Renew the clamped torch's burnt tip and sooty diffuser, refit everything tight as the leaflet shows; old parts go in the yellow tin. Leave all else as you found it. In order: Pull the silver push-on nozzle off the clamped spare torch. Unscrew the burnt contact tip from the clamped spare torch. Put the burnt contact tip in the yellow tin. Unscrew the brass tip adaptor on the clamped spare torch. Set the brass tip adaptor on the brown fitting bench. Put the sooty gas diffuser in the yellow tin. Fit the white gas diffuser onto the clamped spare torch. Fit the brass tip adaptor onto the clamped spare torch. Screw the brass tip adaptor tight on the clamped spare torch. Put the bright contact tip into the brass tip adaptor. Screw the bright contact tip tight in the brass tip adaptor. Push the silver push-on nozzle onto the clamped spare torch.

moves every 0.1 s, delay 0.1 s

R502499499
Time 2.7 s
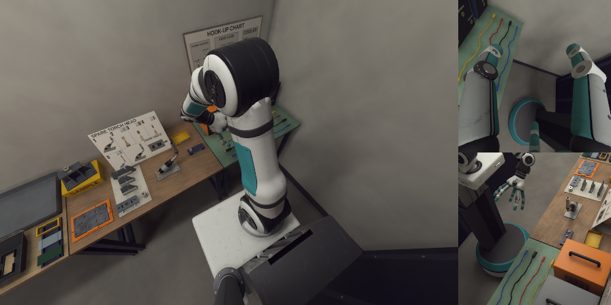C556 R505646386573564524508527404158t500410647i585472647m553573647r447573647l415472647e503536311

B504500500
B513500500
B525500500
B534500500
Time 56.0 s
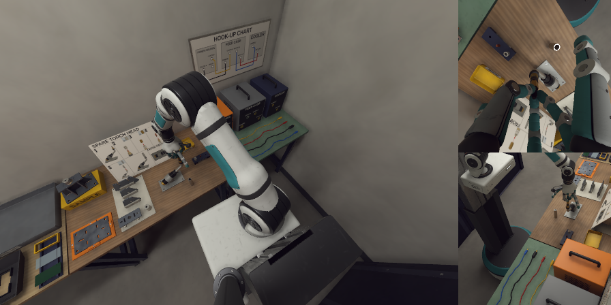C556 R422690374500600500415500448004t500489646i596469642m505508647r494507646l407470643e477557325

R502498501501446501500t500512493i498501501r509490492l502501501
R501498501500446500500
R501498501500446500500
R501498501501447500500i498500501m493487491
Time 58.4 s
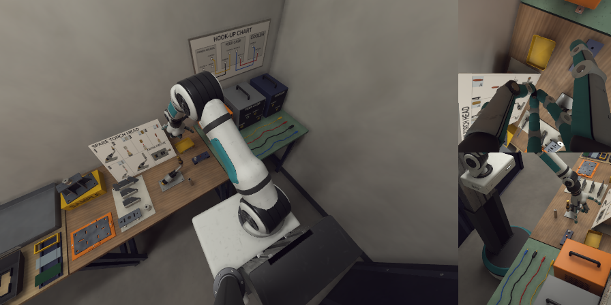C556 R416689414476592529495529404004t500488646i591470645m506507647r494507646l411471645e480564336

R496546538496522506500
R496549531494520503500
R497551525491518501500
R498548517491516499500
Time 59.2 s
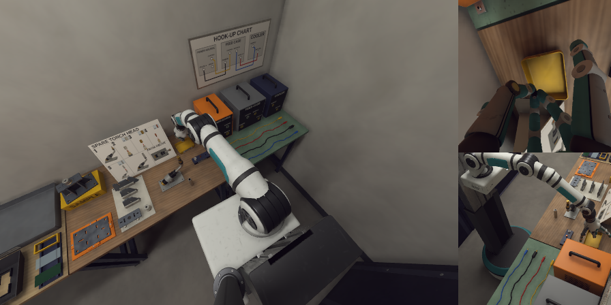C556 R413728436485597520445509417004t500488646i591470645m506507647r495507646l411471645e473615352

R501514499498503500500
hold
hold
hold
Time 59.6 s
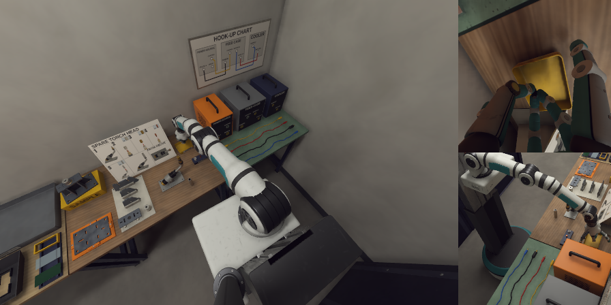C556 R413736437488598517441506420004t500488646i591470645m506507648r494508646l412471645e474628352

hold
hold
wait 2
R502498498
hold
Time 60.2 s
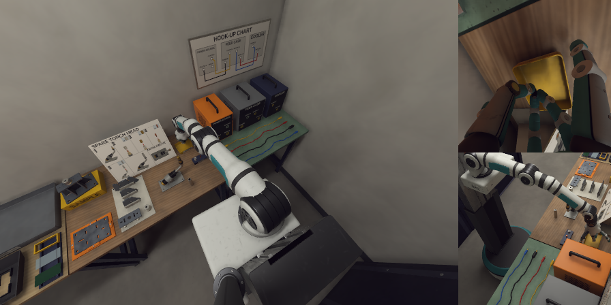C556 R412735437487598517441506420004t500488646i591470645m506507648r494508646l412471645e474628352

hold
hold
R501505498
R501512497
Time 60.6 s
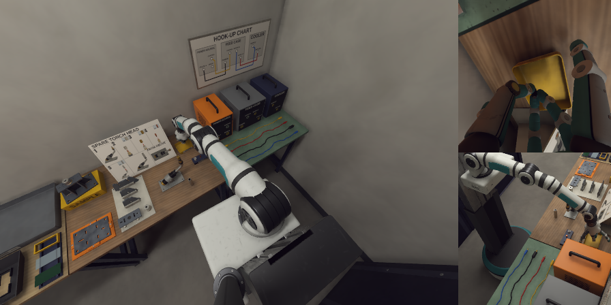C556 R412736437487598517441507420004t500488646i591470645m506507648r494508646l412471645e474629352

R502513498499500499500
R502509499
R502505498
R502500499501500501500m495490493r504495497l499500500
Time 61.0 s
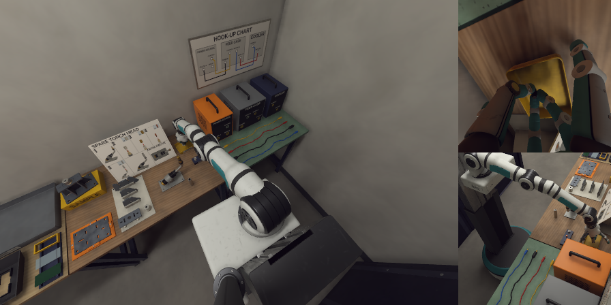C556 R412741436488598516441506420004t500488646i591470645m506507648r494508646l412471645e475639350

R502498499
hold
R502499498t500507496m496492495r503496497
Rt500502499m499497499r501499499
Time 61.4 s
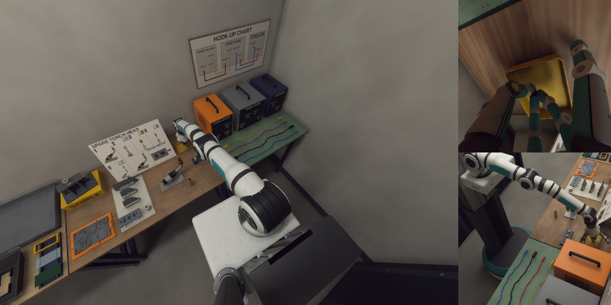C556 R412741436488598517441507420004t500488646i591470645m506507647r494508646l411471645e475637350

Rt500499500m500500501r500501500
Rm500501500r500501500
Rm500500499r499501500
Rt500499500m501501499
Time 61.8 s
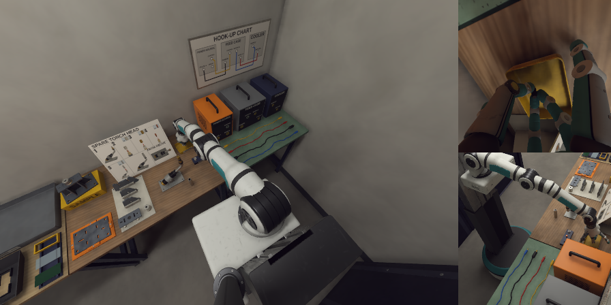C556 R412741436488598517441507420008t500486647i591470645m506508648r494509647l411471645e475637350

Rt500497499m502502499r498502499
Rt500493500i507498496m505507499r496506500l492497496
R502496499t500491500i513496492m506510499r494509500l487496492
R502485499t500489501i513496492m507511500r493510501l484495489
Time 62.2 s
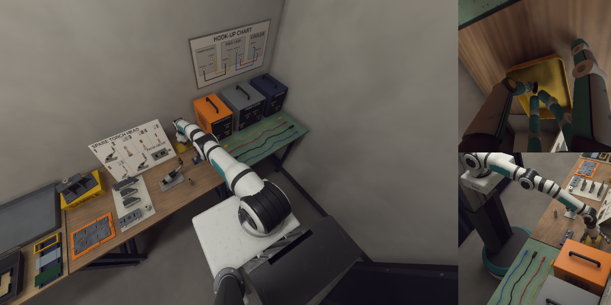C556 R412741436488598517441507420017t500481646i594469643m509512646r491512646l407470643e475637350

R502474498500501501500t500493500i512496491l485495489
R502470495501507503500t500497500i509497493
R503473491501513505500i507498494r499502500l493498494
R503474489502516506500t500501500i507498494l497499497
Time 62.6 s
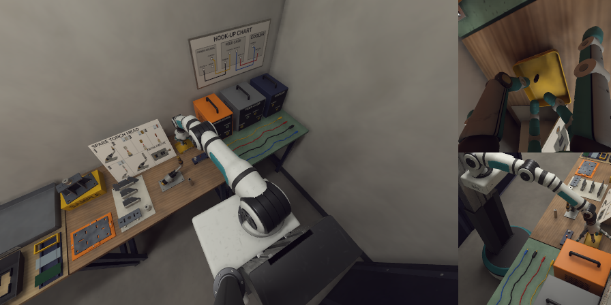C556 R412730435485597520433505426036t500473647i608465633m515521647r485520647l390464631e473615352

R503474489502516507500i504499496l498499498
R503471484501522509500
R504467478499530513500i502499498
R505465474497535515500i502499498
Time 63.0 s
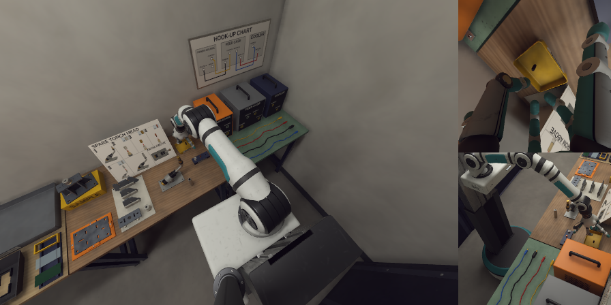C556 R413718428479594527412494453036t500474647i610464632m515521647r485521647l387463629e473593348

R506467472495536515500i504499496
R505470472492537514500i501500499
R505471472490537514500i501500499
R506472471489537513500
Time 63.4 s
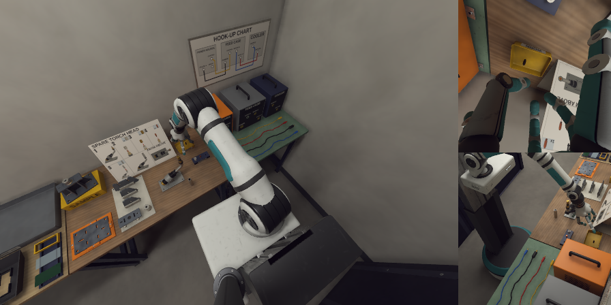C556 R414706418475592531403474500036t500474647i613464629m515521647r485521647l387463629e475578343

R507473469488537512500
R507474467487537512500
R507474465487538511500
R508476461485537507500
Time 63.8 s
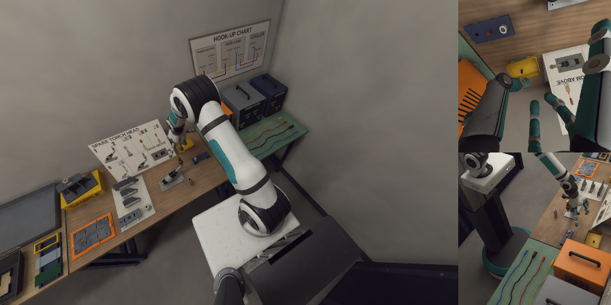C556 R417693402475593529430462561036t500474647i613463629m515521647r485521647l387463629e479560332

R509478457482534502500
R509484455481527495500
R508491453481517489500
R507499459484508487500
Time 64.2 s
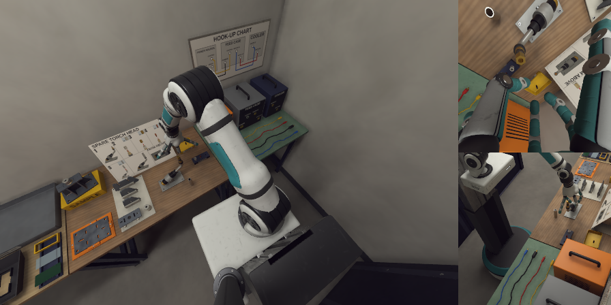C556 R421687383489599512460485590036t500474647i613463629m515521647r485521647l387463629e480553325

R505507471488502489500
R503509484492500493500
hold
hold
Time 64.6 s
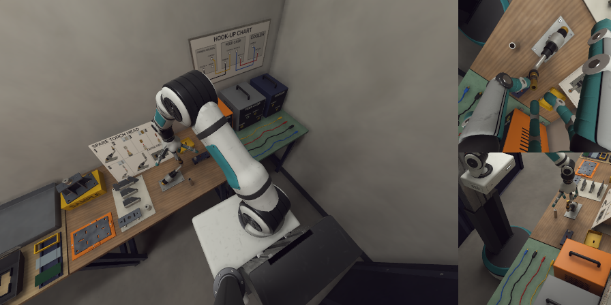C556 R422690374500600500462500592036t500474647i613463629m515521647r485521647l388463629e477556324

R502499500500499500500
hold
hold
hold
hold
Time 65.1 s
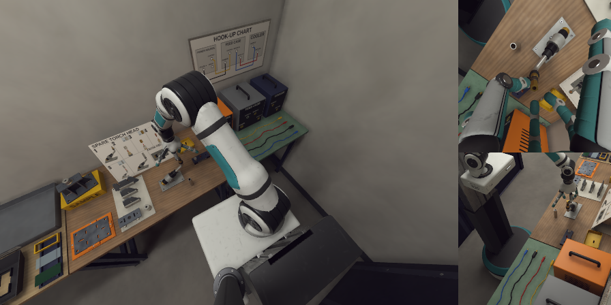C556 R422690374500600500461500592036t500474647i613463629m515521647r485521647l387463629e477556325

R502506500t500502500m499498500r501498500
R502514500500499500500t500505500m497496500r503496500
R501515500t500505500m497496500r503496500
R501512499t500505500m497496500r503496500
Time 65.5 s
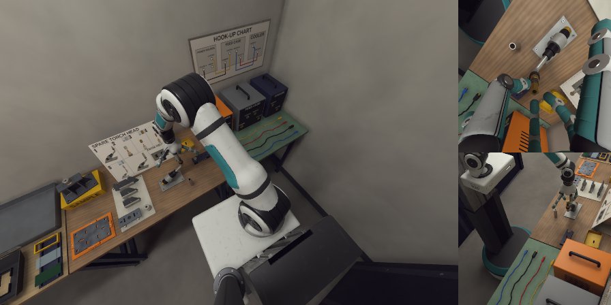C556 R422694375500600500460500592029t500478647i613463629m513518647r487518647l387463629e475559326

R502506499t500505500m497495500r503495500
Rt500505500m497495500r503495500
Rt500505500m496495500r504495500
Rt500505500m496495500r504495500
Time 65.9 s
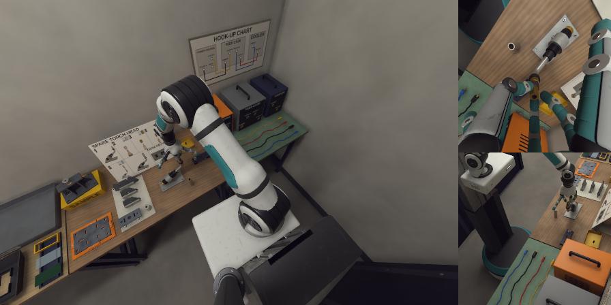C556 R422696374500600500460500592016t500484647i613463629m510513647r490513647l387463629e475560327

Rt500505500m496495500r504495500
Rt500502499m498498499r502498499
Rt500512493i497501503m493491493r507491493l503501502
Rt500522484i494502505m488483485r513483485l506502505
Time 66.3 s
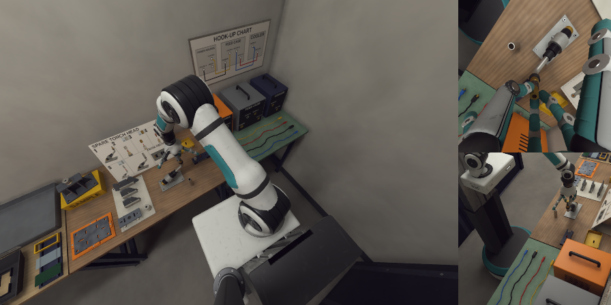C556 R422696375500600500460500592013t500485648i613463629m509511648r492511648l388463629e475560327

Rt500528478i494502505m484478480r516478480l506502505
Rt500527479i494502505m485479482r516479482l506502505
Rt500526480i494502505r516480482l506502505
Ri494502505m484480482l506502504
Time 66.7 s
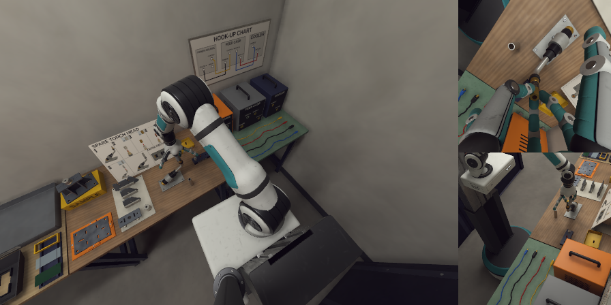C556 R422696374500600500460500592009t500487646i606466635m509510646r492509646l395466635e475560327

Ri494502504r517481482l506502504
Ri494502504l506502504
R501497500i494502504l506502504
R500497500i494502504l507502504
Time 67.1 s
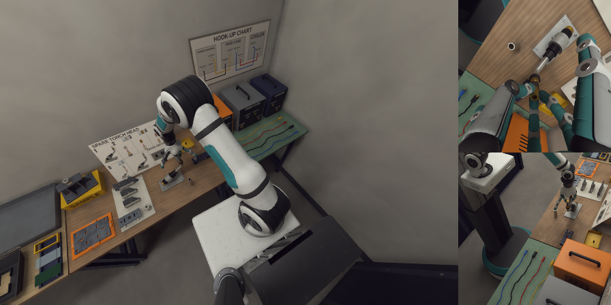C556 R422696374500600500460500592009t500487646i599468640m508510646r492509646l402468640e475560327

Rm483480482l507502504
hold
Ri499500500l504502502
hold
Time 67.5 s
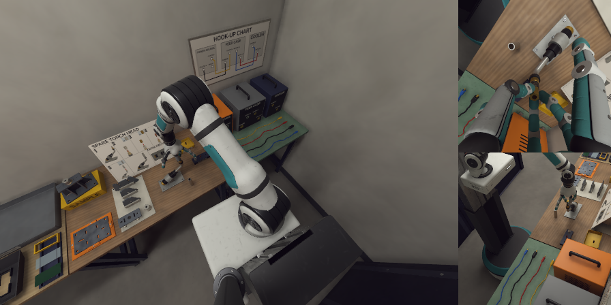C556 R422696374500600500460500592009t500487646i594470644m508510646r492509646l409470644e474560327

R501497501500493500500
R501497501500482501500t500526481i498501501r518482482
R501497500500469501500
R501497500500457500500
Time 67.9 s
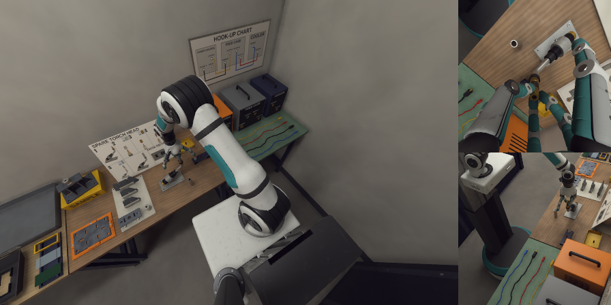C556 R422696374500600500444500583010t500487646i593470644m507510646r491509647l411471645e475560327

R501497501500449500500i498501501m487480483r521482481
R502497502500446501500m490479484
R502497503501446501500m494479486
R502497503501446501500
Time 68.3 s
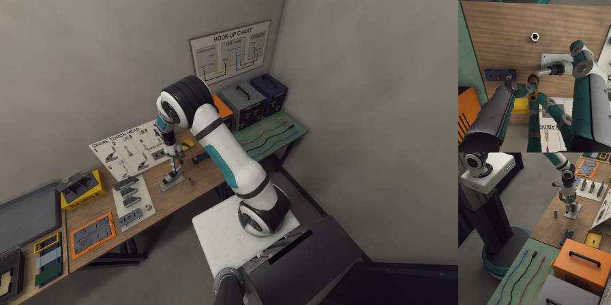C556 R422696374500600499403500524008t500487646i591471645m504510645r493511646l411471645e475560327

R501497502500446500500t499526480i498500500r514479482
R501497502500447500500m486481484r509478484
R501497501501447501500r506477484
R501497501501446501500
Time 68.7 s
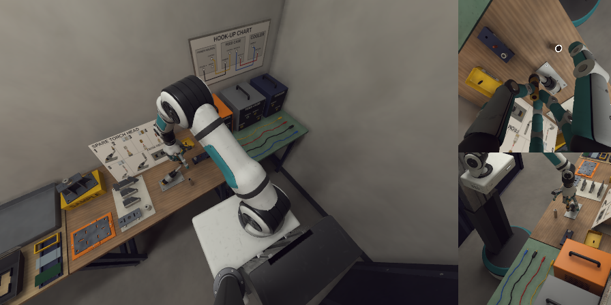C556 R422696374500600499415500448009t500488645i588471645m509509646r499512645l411471645e474560327

R501497502501446500500
R500497502500446500500r506476484
R500497502500452501500
R500497502500462501500
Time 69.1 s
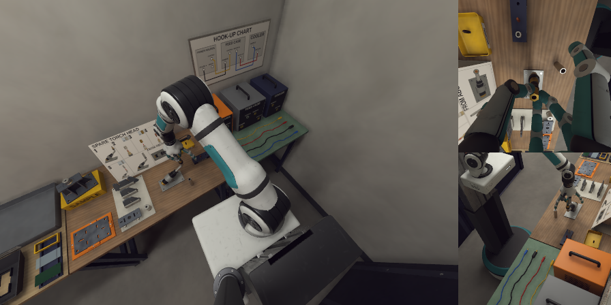C556 R422696374501600499477499403008t500488645i589471645m508509646r498512645l411471645e474560327

R500497502501475501500m486480483r505475484
hold
R500497501501497501500t500525481r504474483
hold
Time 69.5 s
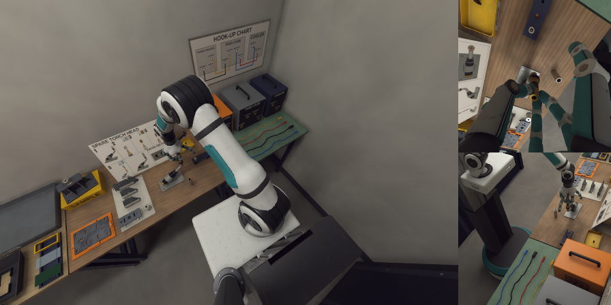C556 R422696374500600500506500400008t500488645i589471645m507509646r497512646l411471645e474560327

hold
R501499500500500500500
Rt501526481m488481484r504473483
hold
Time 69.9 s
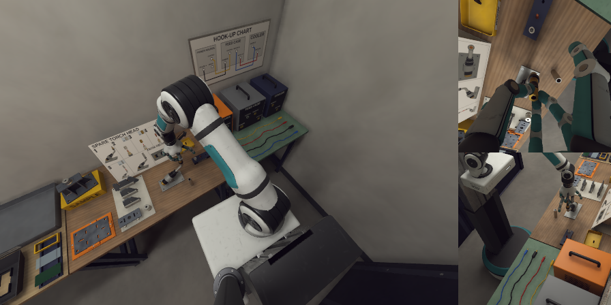C556 R423696374500600499507499400008t500487645i589471645m507509645r496511646l411471645e474560327

hold
R500498501t501517490m493488492r506485491
R499497502t500503499m499498499r501497499
R499497502501501501500t500499500m500501500r499500500
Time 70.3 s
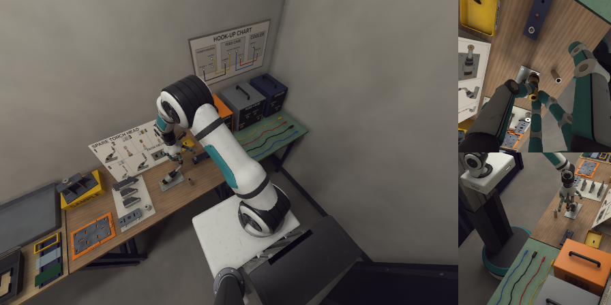C556 R422696374500600499507499400009t500487646i589471645m507509646r496512646l411471645e474560327

R499498501501503501500m501500499r498500499
R500498501500512500500t500499499
R501499500500524500500t500499499m500499498r498499499
R501499500500537500500t500496500i503499499m501502499r496502500l497499499
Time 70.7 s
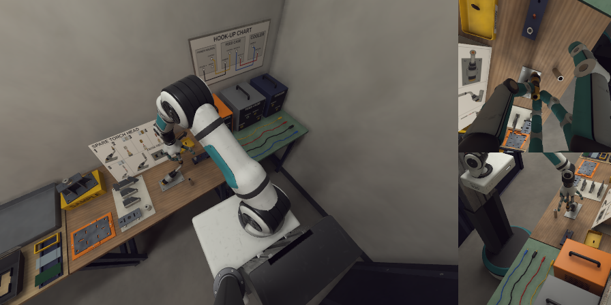C556 R422696375500600500488500401015t500485646i589471645m511512646r495515646l411471645e475560327

R501498500500547500500t500493501i513496493m503506499r492504500l488496493
R502499500500551500500i516495491m502507500r492505500l487496492
R502499499500552500500i515495490r495503500l487496492
R502499499500552500500t500498500i512496491m501502501r498501501l489496492
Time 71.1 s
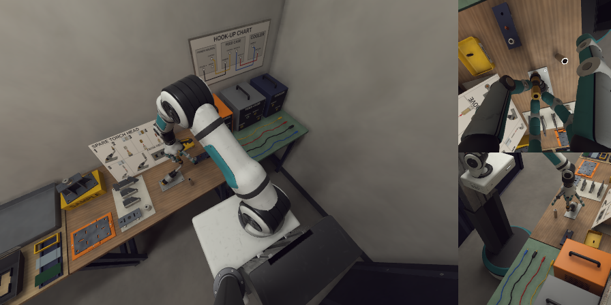C556 R422696375500600500432500427027t500479646i601467638m513518646r488518646l400468639e475560327

R501499499500551500500i509497493l491496492
R502499500500551500500l493497494
R502499500500552500500
R502499500500552500500i501500499
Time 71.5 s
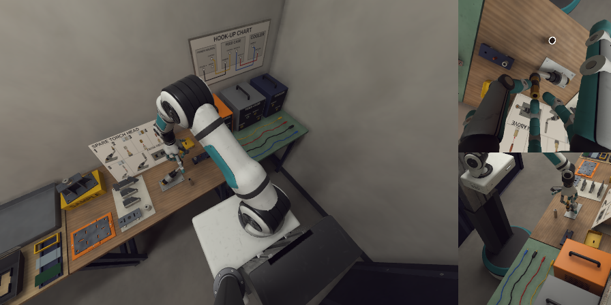C556 R422696375500600500400500495030t500478646i612463630m514519647r487519647l388463630e475559327

R501499499500551500500
R501499499500551500500
R501499499500552500500i502499498
R502499500500552500500
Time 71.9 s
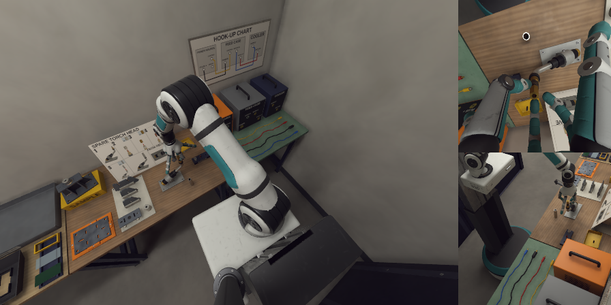C556 R422696375500600500425500566029t500478646i611464631m513519647r487519647l387463629e475560327

R502499500500551500500i502499498
R502499500500551501500
R501499499500551501500
R501499499500552500500
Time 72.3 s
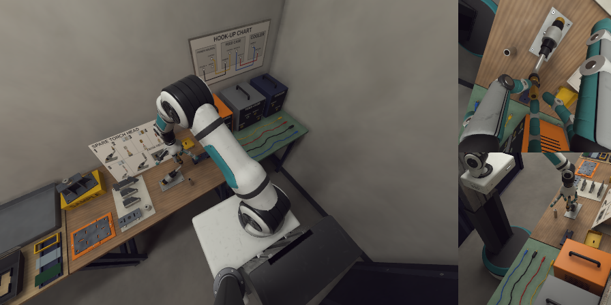C556 R422696375500600500493500600029t500478646i613463629m513519647r487519647l387463629e475560327

R501499500500552500500
R502499500500551500500
R502499500500551500500
R502499499500552500500
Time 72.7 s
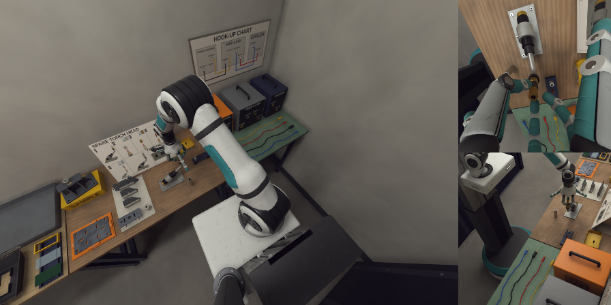C556 R422696375500600500571500570029t500478646i613463629m514519647r487519647l387463629e475560327

R501499499500552500500
R501498499500551500500
R501498500500551500500
R502499500500551500500
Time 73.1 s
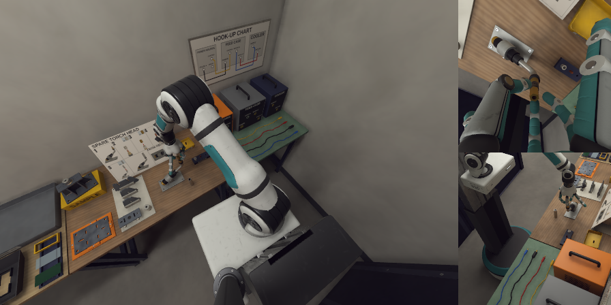C556 R422696375500600500600500500029t500478646i613463629m514519647r487519647l387463629e475560327

R502499500500544500500
R502499499500533500500
R501499499500519500500
R501499499500507500500
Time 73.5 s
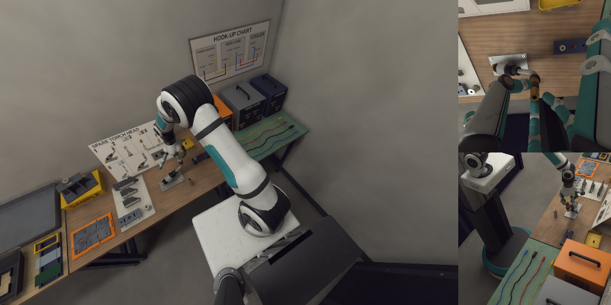C556 R422696375500600499588500452029t500478646i613463629m513519647r487519647l387463629e475560327

hold
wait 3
R502500500
hold
hold
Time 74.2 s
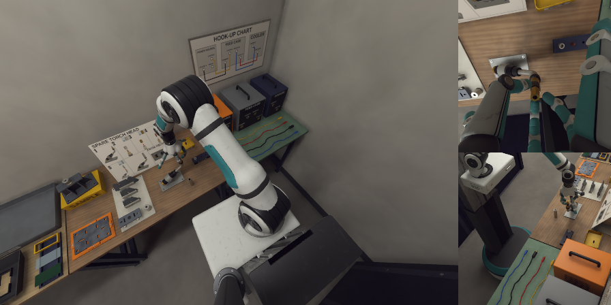C556 R422696375500600499587500451029t500478646i613463629m513519647r487519647l387463629e475560327

hold
Rt500502500m498498500r502497500
Rt500504500m497496500r503496500
Rt500504500m497496500r503495500
Rt500504500m497496500r503495500
Rt500504500m497496500r503495500
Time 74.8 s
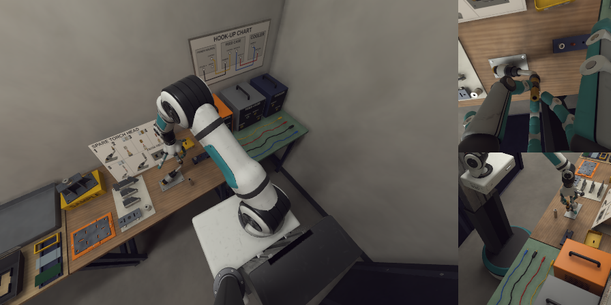C556 R422696375500600499587500451021t500481646i613463629m511515647r489515647l387463629e475560327

Rt500504500m497496500r501499499
Rt500505500m497495500
Rt500505500m497495500r500500499
Rt500505500m500499499
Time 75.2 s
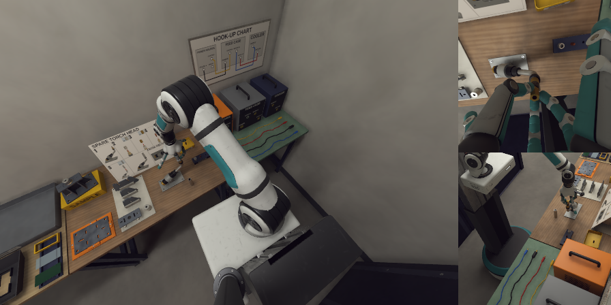C556 R422696375500600499587500451014t500486647i613463629m509512648r490514647l387463629e474560327

Rt500504497i499501501m496495496r504495497
Rt500509493i496501503m493490492r507490494l503501503
Rt500514490i493502506m489486490r510486491l506502506
R501498499501496500500t500513492i494502505m490488492r508488493l507503506
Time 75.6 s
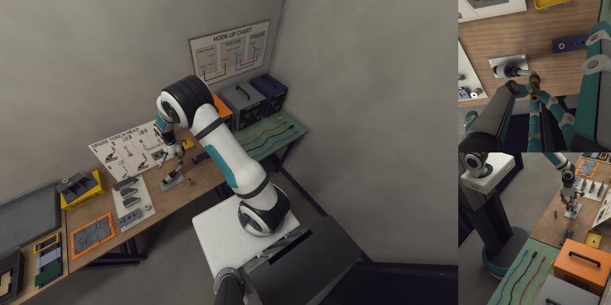C556 R422696375500600499587500451011t500488646i610464631m508511647r491513646l389464631e475560327

R501498499501485500500t500509495i494502505m493492495r506492495l507503506
R501498499500472501500t500510494i494502505m493492494r506491495l506502505
R501498499500459501500t500512493i494502504m492490493r507490494l506502505
R501498499500451500500t500514491i494502504m491488491r508489492
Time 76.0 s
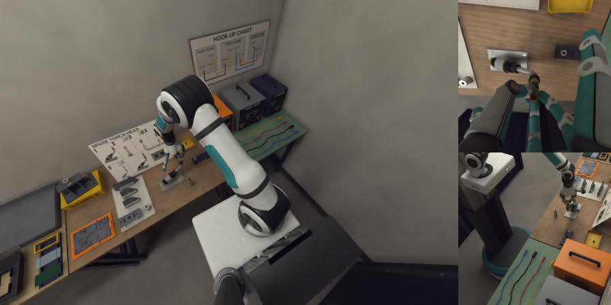C556 R422696374500600500599500488011t500488646i602467638m507510647r491512646l398467638e475560327

R501498499500448500500i494502504
R502498499500447500500i493502504
R502498499500447500500i494502504
R502498499500447500500
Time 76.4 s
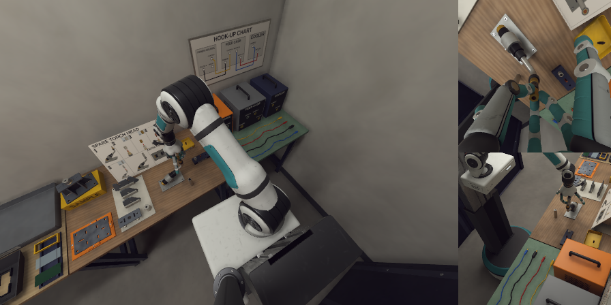C556 R422696374500600500584500554010t500488646i595469642m507510646r491512646l400468640e475560326

R502498500499447500500i497501502
R502498500499447500500i499500500m491489492
R502498500500447501500
R503498500500447501500
